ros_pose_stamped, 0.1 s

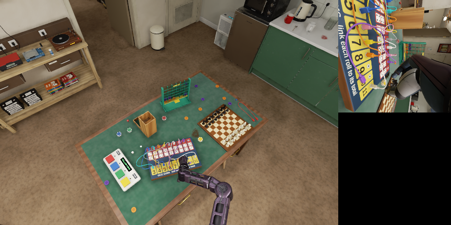R 532 -470 153, -6 -69 -72, 100 -9 0, 12, tips 13 22 104, 13 57 105, 5 36 62, -8 34 55, -18 33 50. Base. Camera 200 -46 1472, 46 -36 -81, -61 -79 0
pose: {position: {x: 0.5323, y: -0.4701, z: 0.1532}, orientation: {x: 0.685, y: 0.624, z: -0.276, w: 0.254}}
gripper: {position: 0.0120}
thumb: {thumb_x: 0.0128, thumb_y: 0.0219, thumb_z: 0.1044}
index: {index_x: 0.0129, index_y: 0.0569, index_z: 0.1051}
middle: {middle_x: 0.0052, middle_y: 0.0363, middle_z: 0.0619}
ring: {ring_x: -0.0080, ring_y: 0.0341, ring_z: 0.0553}
little: {little_x: -0.0181, little_y: 0.0327, little_z: 0.0496}
base: {forward: 0.0000, left: 0.0000, turn_left: 0.000}

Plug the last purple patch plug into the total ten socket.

pose: {position: {x: 0.5337, y: -0.4754, z: 0.1414}, orientation: {x: 0.685, y: 0.624, z: -0.277, w: 0.254}}
gripper: {position: 0.0123}
thumb: {thumb_x: 0.0132, thumb_y: 0.0221, thumb_z: 0.1044}
index: {index_x: 0.0132, index_y: 0.0573, index_z: 0.1048}
middle: {middle_x: 0.0053, middle_y: 0.0364, middle_z: 0.0620}
ring: {ring_x: -0.0080, ring_y: 0.0334, ring_z: 0.0544}
little: {little_x: -0.0173, little_y: 0.0324, little_z: 0.0494}
